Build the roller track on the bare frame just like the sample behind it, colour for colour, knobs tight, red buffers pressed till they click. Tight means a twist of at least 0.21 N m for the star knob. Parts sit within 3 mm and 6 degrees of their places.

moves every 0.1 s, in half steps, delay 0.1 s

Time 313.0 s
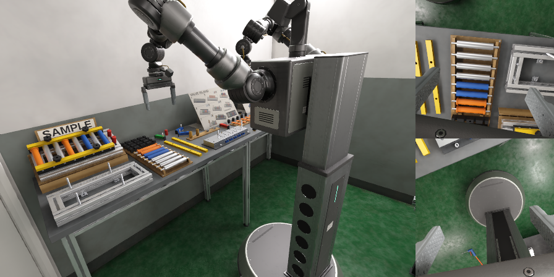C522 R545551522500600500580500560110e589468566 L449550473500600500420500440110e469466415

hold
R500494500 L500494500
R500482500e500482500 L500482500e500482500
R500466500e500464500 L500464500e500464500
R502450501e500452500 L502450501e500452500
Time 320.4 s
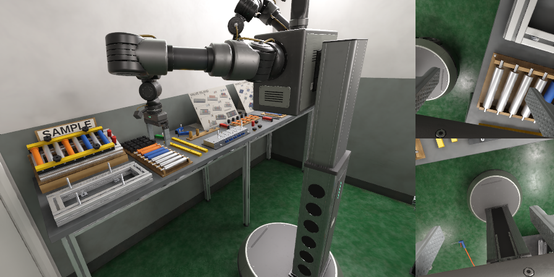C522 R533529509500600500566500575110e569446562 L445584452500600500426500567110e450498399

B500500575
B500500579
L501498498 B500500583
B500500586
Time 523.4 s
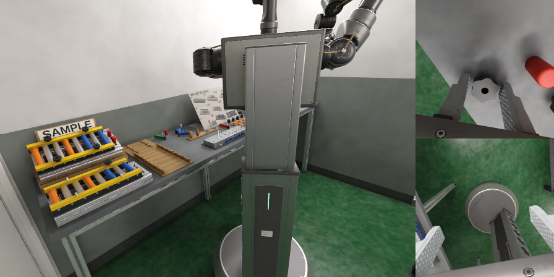C522 R642529532500600500569500428110e679430486 L586630611500600500493500600039e551535565

hold
hold
hold
hold
L497480501
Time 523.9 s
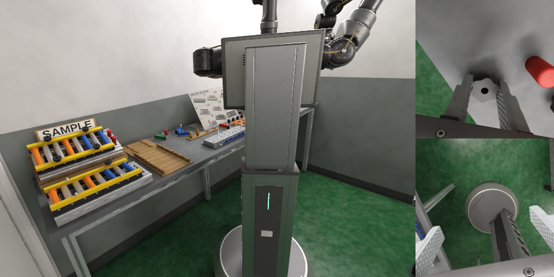C522 R642529532500600500569500428110e679430486 L586630611500600500493500600031e552535565

L494456498500498500500
L481422497500496500500
L465400491497496501500e405408569
L435396485498492499500
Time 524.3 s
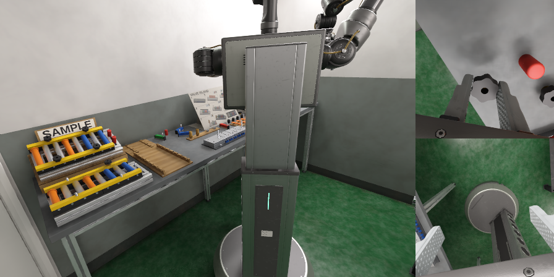C522 R642529532500600500569500427110e679431486 L584619611500600501491499600031e544528572

L410414475498488499500e365420560
L388444470500486500500e358440546
L375472463497484501500e359462530
L371492456497482501500
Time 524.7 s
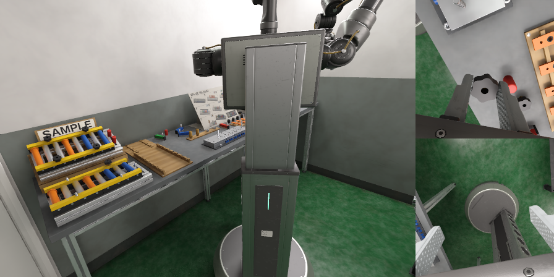C522 R642529532500600500569500428110e679431486 L566604606500600501484499599031e518511584

L374500451497480501500
L376502445499482502500
L379502437497482501500
L385502431497482501500e383496481
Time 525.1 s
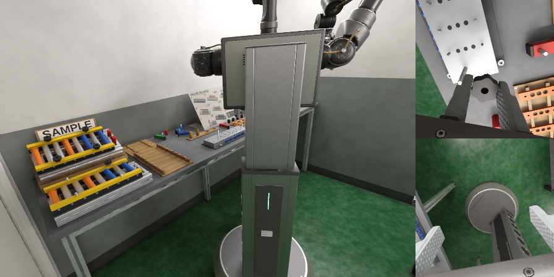C522 R642529533500600500569500428110e679430486 L542603597501600501472499596031e490510585

L386502425497482501500
L393502423499482502500
L396502422499482502500
L410500427499484502500
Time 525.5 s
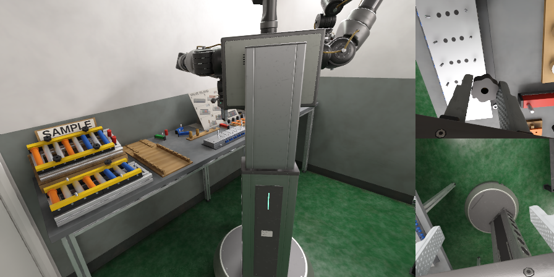C522 R642529532500600500569500428110e679430486 L519603582500600501460500591031e466510580

L421500434497486501500
L438500446497490501500
L448502455499490502500
L464500468
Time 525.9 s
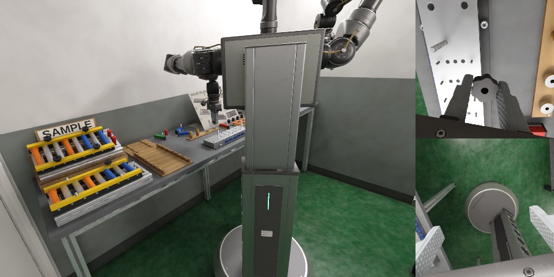C522 R642529532500600500569500428110e679430486 L504603569500600500452500587031e450511572

L476500479500496500500
L488500489
hold
hold
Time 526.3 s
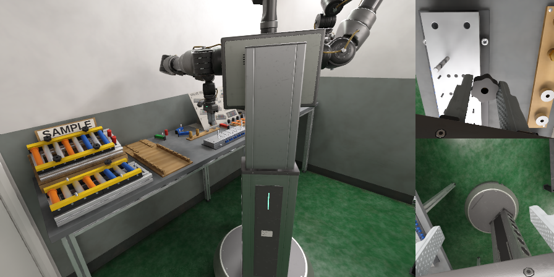C522 R642529532500600500569500427110e679430486 L500604565500600500449500586031e444511569

hold
hold
B499500501
B495500511
B487500529
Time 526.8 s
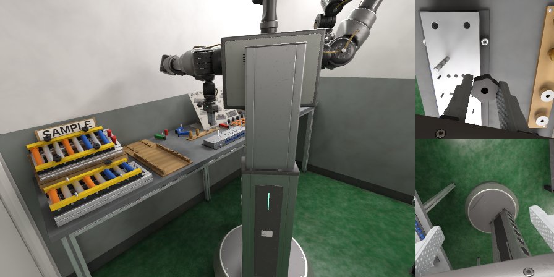C522 R642529532500600500569500428110e679430486 L500604565500600500449500586031e444511569

R497498498 L498498496 B480499546
B476499552
B479499544
B488500525
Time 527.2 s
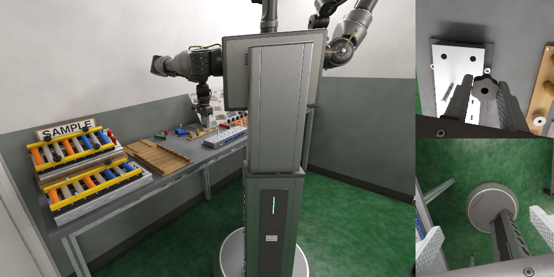C522 R633529534500600500576500436110e675430492 L488603551500600500440500580031e433511548

hold
R511506512 L508502510
hold
hold
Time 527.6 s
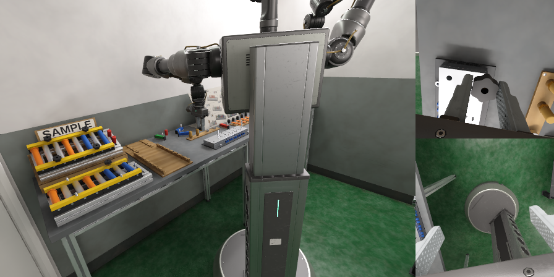C522 R630529534500600500579500439110e673430494 L484603544500600500436500577031e429511539

R494496491
hold
hold
hold
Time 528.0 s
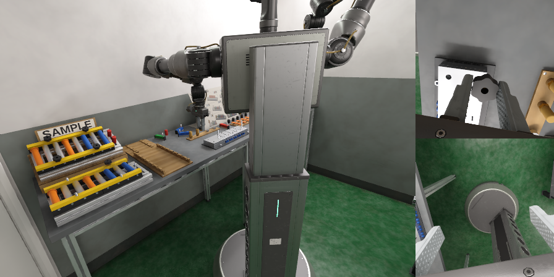C522 R629529533500600500579500439110e674430494 L484603544500600500436500577031e429511540

hold
hold
L486486488500492500500e488480492
L470474477500482500500e477464477
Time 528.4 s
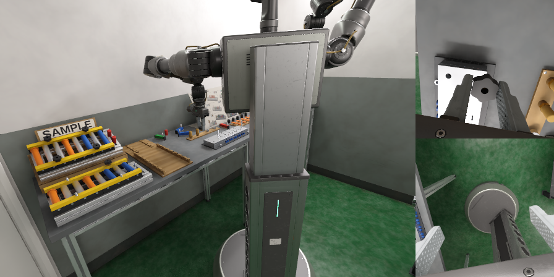C522 R630529534500600500579500439110e674430494 L485604545500600500437500577031e429511540

L438478456500464500500e446472441
L411490435500446500500e416492399
L393498420500434500500e403504362
L386500418500432500500e407506345
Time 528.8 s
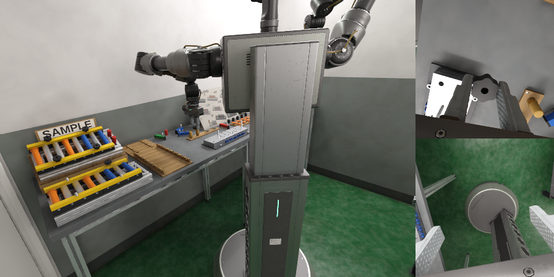C522 R630529534500600500579500439110e674430494 L474600537500600500420500561031e419507528

L388500416500432500500
L392500417500432500500
L394498411499430502500
L400500405499430502500
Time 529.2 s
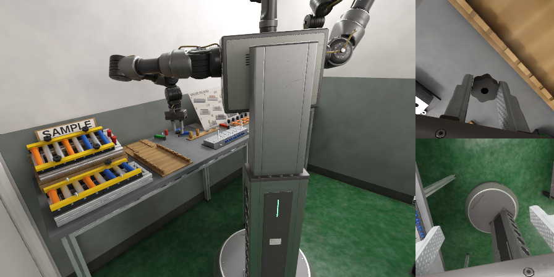C522 R629529534500600500579500439110e674430494 L451600520501600501401501517031e402509493

L404502399500430500500e501508303
L411502393500428500500e519478319
L414498388499428502500e534446339
L424496388499428502500e545442349
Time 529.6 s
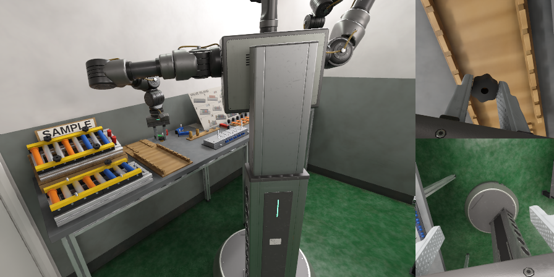C522 R629529534500600500579500439110e674430494 L432600500501600500405501468031e401510453

L431498381499430502500e557454360
L439500376500430500500e568470367
L447500372500430500500e578478371
L452500371500432500500e581484388
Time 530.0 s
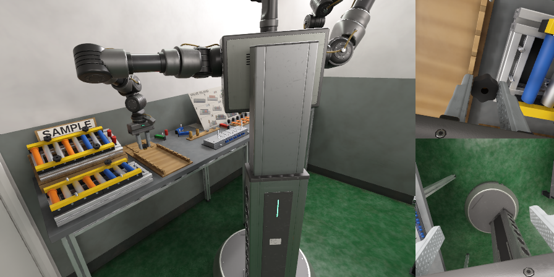C522 R630529534500600500579500439110e674430494 L418600476500600500432500427031e412501424

L456500373499434502500e580488404
L459500378499436502500
L464498389500442500500
L469500404500450500500e544468464
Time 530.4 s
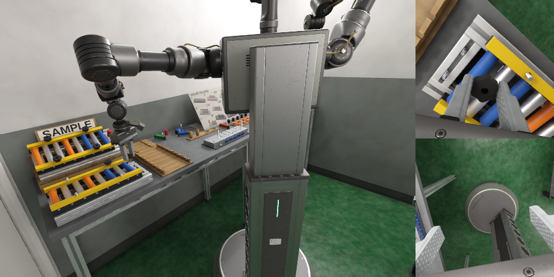C522 R630529534500600500579500439110e674431494 L408600451500600500473500404031e428498404

L475502423500460500500e523458487
L480502440499468502500e509462501
L487508462499480502500e503478502
L491514477499488502500e497490505
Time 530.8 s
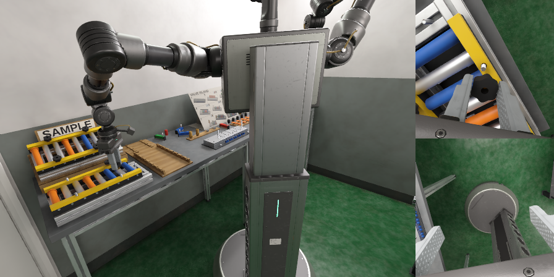C522 R630529534500600500579500439110e674430494 L403600434500600500502500400031e435492399

L497516491e492496509
L498514496500498500500e493496507
Le493500507
hold
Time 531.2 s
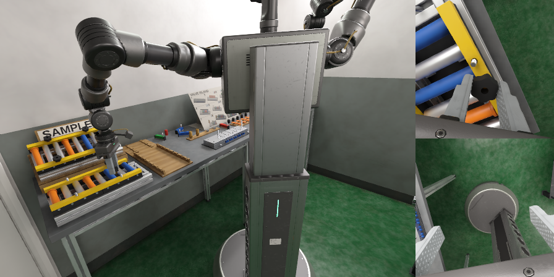C522 R630529534500600500579500439110e674430494 L402603431500600500508500400031e434490400

hold
hold
hold
L504502505500498500500
L507504512500496500500
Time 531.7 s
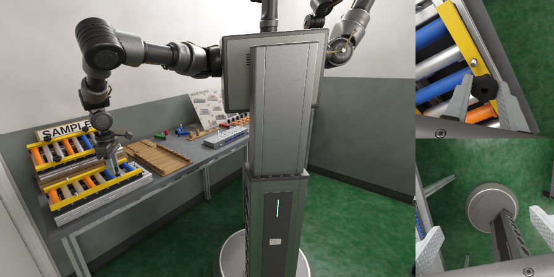C522 R630529534500600500579500439110e674430494 L402603431500600500508500400031e433490401

L509506516500494500500
L509506516500494500500
L512506515501494498500
L510508514501494498500
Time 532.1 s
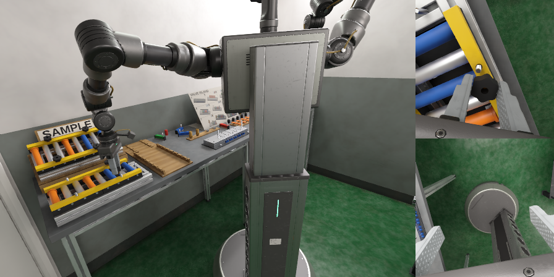C522 R630529534500600500579500439110e674430494 L403604434500600500512500401031e433491401

L507510512500494500500
L504510508
L502516504
L502520501
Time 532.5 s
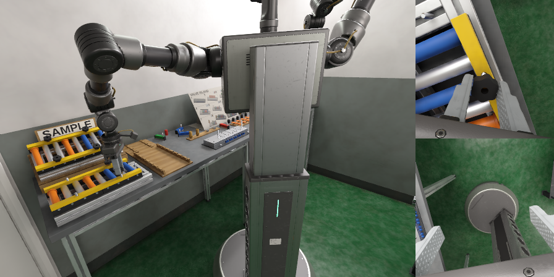C522 R630529534500600500579500439110e674430494 L405606436500600500515500401031e432493401

L500516500
hold
hold
L501502498500542500500
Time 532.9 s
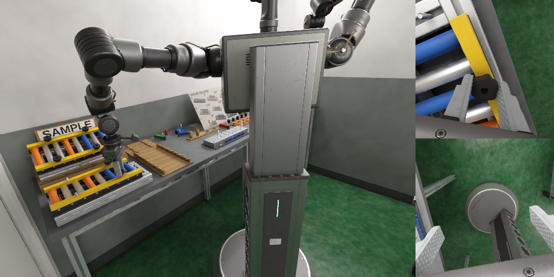C522 R630529534500600500579500439110e674430494 L405609436500600500515500401031e431495402

L501502498500586500500
L500502500500616500500
L500502500500620500500
L500502500500624500500
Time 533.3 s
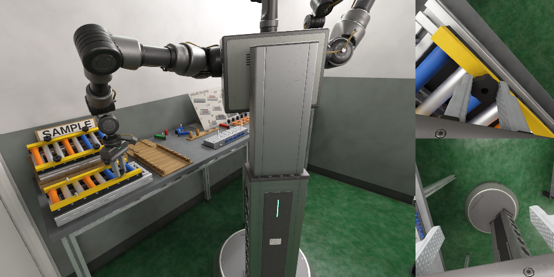C522 R630529534500600500579500439110e674430494 L405609436500600500469500405031e429492404

L500502500500624500500e489484517
L500502500500626500500
L500502500500624500500
L500502500500624500500
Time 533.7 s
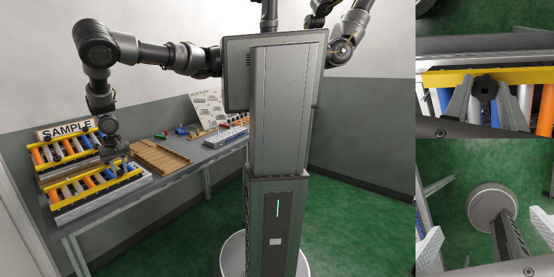C522 R630529534500600500579500439110e674430494 L405609436500600500407500462031e427488407

L502502501500624500500
L502502501500624500500e488488518
L503502499500624500500
L503502499500624500500
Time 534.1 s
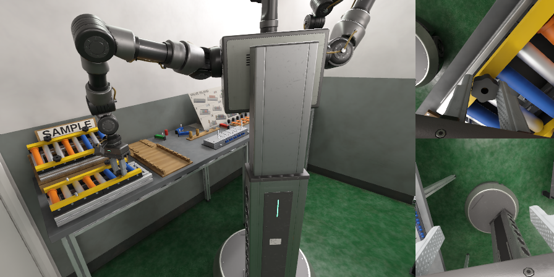C522 R630529534500600500579500439110e674430494 L405609436500600500411500545031e424485412

L503502499500622500500
L503502499500622500500
L503502499500624500500e487492523
L503502499500624500500
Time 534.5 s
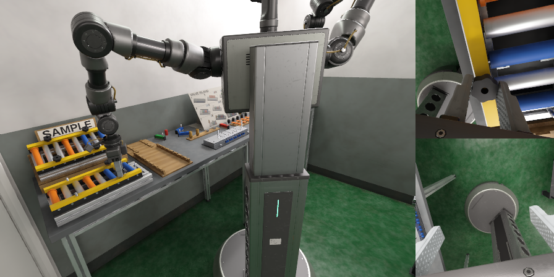C522 R630529534500600500579500439110e674430494 L405609436500600500476500597031e421481417

L503502499500624500500
L503502499500624500500
L503504499500622500500e488494525
L503504499500624500500
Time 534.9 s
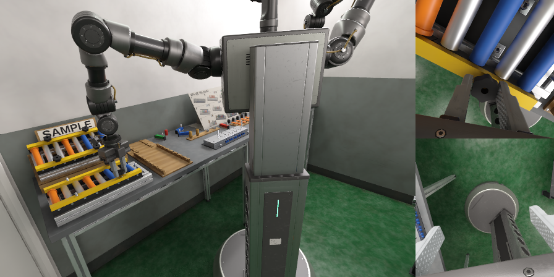C522 R630529534500600500579500439110e674430494 L405609436500600500557500582031e418479423

L503504499500624500500
L501504498500624500500e485494529
L501504498500622500500
L501504498500608500500e489500519
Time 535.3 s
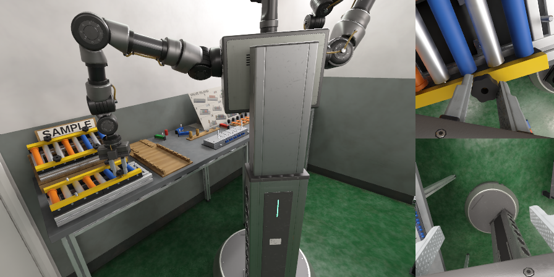C522 R630529534500600500579500439110e674430494 L405609436500600500599500510031e415478428

L501504498500588500500
L501504498500552500500
hold
hold
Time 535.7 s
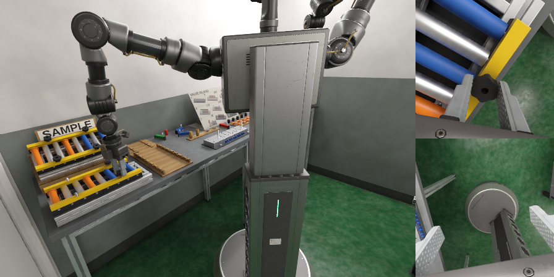C522 R630529534500600500579500439110e674430494 L405609436500600500587500451031e414477432

hold
R500498500e493494496 L500500500500500500500
hold
hold
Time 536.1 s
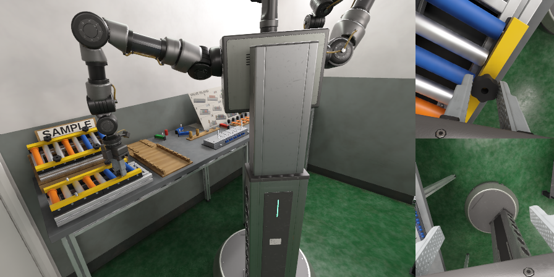C522 R630529534500600500579500439110e673430494 L405609436500600500586500450031e414477432

hold
L500500500500500500500
hold
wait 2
L501500498500472500510
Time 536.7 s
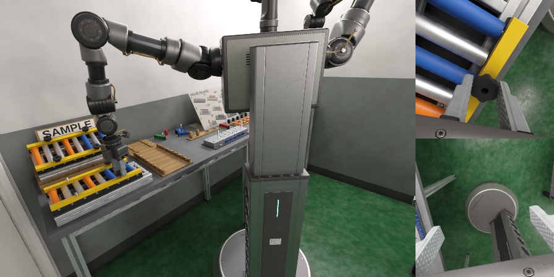C522 R630529534500600500579500439110e673429494 L405609436500600500586500450031e414477432

L501500498500442500508
L501502498500410500500
L500500500500392500500e512506472
L500500500500382500500
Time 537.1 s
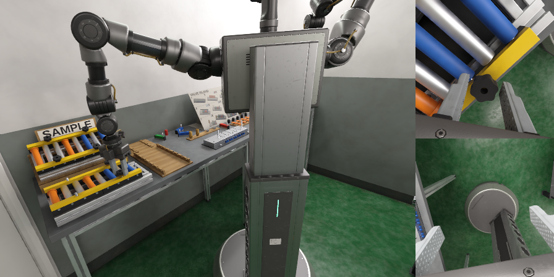C522 R630529534500600500579500439110e673429494 L405609436500600500598500482039e414477430

L500500500500380500500
L500500500500378500500
L500500500500380500500e515510471
L500500500498378499500
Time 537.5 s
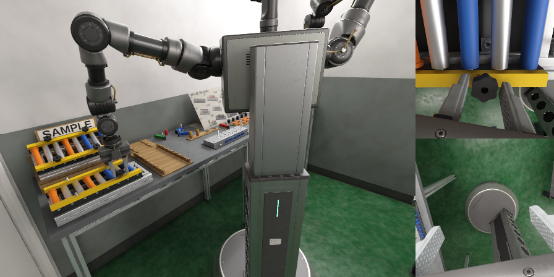C522 R630529534500600500579500439110e673429494 L405609436500600500580500560039e417479425

L500500500500378500500
L500498500500380500500e514512473
L500500500500380500500
L500500500500380500500
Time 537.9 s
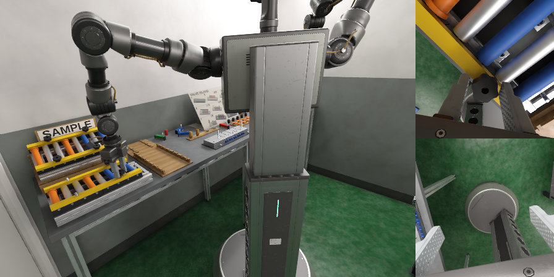C522 R630529534500600500579500439110e673429494 L405609436500600500508500600039e420481419

L500500500500378500500e514516476
L500500500500380500500
R500500500 L500500500500380500500
L500500500500380500500
